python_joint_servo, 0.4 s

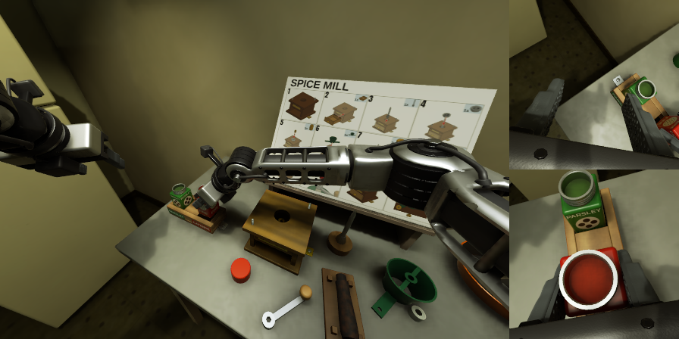R joints 88 3 -99 82 -101 40 17, 468 186 914, 23 62 -75, 93 -36 -1, 46. L joints 79 85 -55 134 -109 95 66, 397 362 1065, 57 23 -79, 37 -93 0, 61. Torso joints 380. Base. Camera 128 8 1269, 81 7 -58, 9 -100 0
right.servo_j([1.537, 0.051, -1.735, 1.436, -1.765, 0.698, 0.289])
right.gripper.move(0.046)
left.servo_j([1.377, 1.476, -0.954, 2.340, -1.909, 1.650, 1.157])
left.gripper.move(0.061)
torso.move(0.380)
base.move(0.000, 0.000, 0.000)

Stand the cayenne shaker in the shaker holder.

right.servo_j([1.515, 0.034, -1.747, 1.414, -1.786, 0.682, 0.294])
right.gripper.move(0.040)
left.servo_j([1.377, 1.477, -0.954, 2.340, -1.908, 1.649, 1.157])
